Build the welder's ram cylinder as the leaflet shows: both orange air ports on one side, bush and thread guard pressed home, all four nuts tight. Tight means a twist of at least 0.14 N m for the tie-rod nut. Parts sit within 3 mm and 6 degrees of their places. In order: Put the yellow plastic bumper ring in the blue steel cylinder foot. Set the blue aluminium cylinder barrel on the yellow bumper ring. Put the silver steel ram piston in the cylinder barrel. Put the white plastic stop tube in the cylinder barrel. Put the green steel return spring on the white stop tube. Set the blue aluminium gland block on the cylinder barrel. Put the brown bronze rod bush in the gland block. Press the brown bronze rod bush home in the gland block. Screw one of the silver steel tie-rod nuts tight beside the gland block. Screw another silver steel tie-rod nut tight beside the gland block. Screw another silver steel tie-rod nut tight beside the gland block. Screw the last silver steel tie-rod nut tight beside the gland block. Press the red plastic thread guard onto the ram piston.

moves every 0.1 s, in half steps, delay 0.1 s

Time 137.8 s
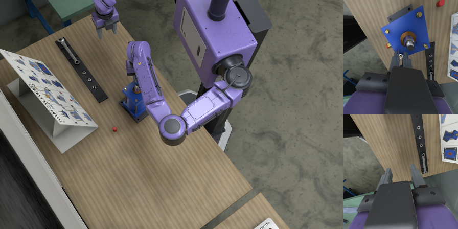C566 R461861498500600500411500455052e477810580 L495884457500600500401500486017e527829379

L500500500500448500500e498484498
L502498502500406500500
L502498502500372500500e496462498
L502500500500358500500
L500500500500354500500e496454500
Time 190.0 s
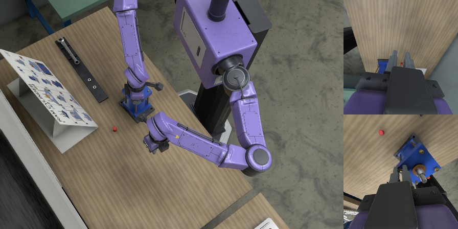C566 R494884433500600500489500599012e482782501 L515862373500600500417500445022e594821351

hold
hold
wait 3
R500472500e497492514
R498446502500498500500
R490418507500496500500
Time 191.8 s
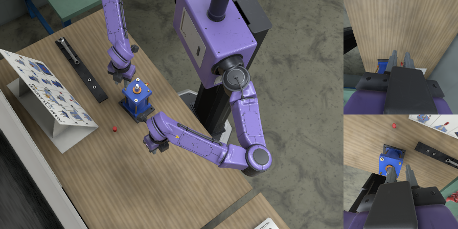C566 R477866445500600499401500517028e467793528 L515862373500600500417500445022e594821351

R438502541502356502503e475564553
R444504539502356500500e479564547
R448506535500354500500e484562543
R452512533500354500500e488560539
R454516531500354502503e492558536
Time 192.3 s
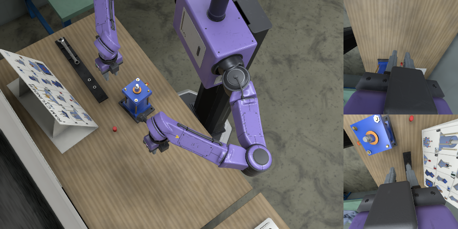C566 R466867453501600500434500425031e463806537 L515862373500600500417500445022e594821351

R456520530500356502500e494560532
R460522528500356502500e495564524
R463526524500360500500e497562524
R467532524500372500500e501558524
R462552528500408500500e503556524
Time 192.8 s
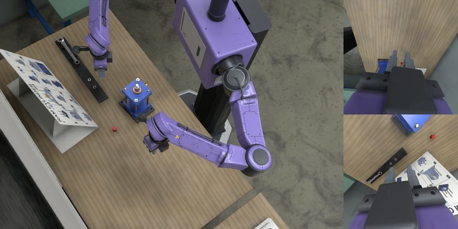C566 R457871459501600500529500404034e462818543 L515861373500600500417500445022e594821351

R456570530500446502500e505554524
R454590529e507556524
R460602526e509558521
R471610520500498500500e509558511
R479614515e512558509
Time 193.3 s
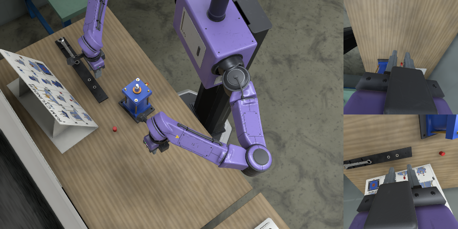C566 R449887464500600500558500419034e464830547 L515862373500600500417500445022e594821351

R487618509e512556501
R492616506e512552497
R496604504e512548493
R498584502
R502554500
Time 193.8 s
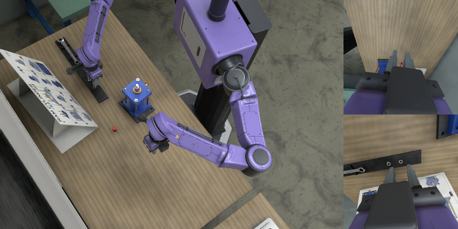C566 R446910466501600500559500419034e466840546 L515862373500600500417500445022e594821351

hold
hold
R500502500
hold
hold
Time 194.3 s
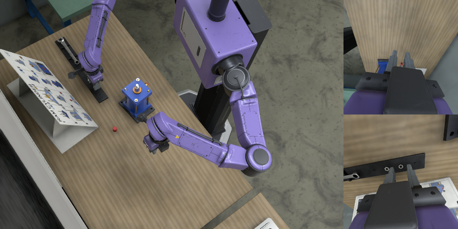C566 R447915466500600500558500419034e466842546 L515862373500600500417500445022e594821351

R500500500
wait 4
R500514500
R500528500
R500538500
R500536500
R500524500
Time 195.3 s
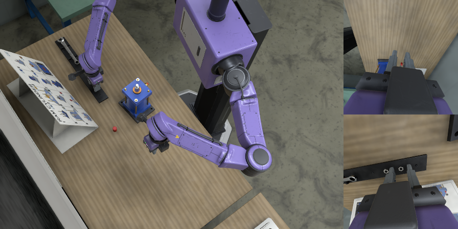C566 R446920466500600500558500419034e467843545 L515862373500600500417500445022e594821351

hold
hold
hold
R500500500500500500466
hold
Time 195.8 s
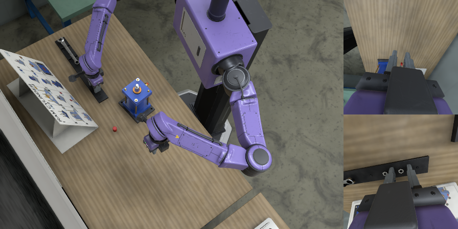C566 R447921466500600500558500419020e467844544 L515862373500600500417500445022e594821351

hold
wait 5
R500476500e500496508
R500448500e495482512
R500412500e489464513
R502390500e487452515
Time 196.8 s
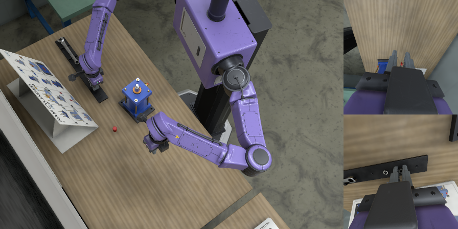C566 R446917466500600500558500419012e466842546 L515862373500600500417500445022e594821351

R504376498500500500500e485444513
R510372499e487442513
R516372495e488438507
R527374491e488436497
R541380486e490438495
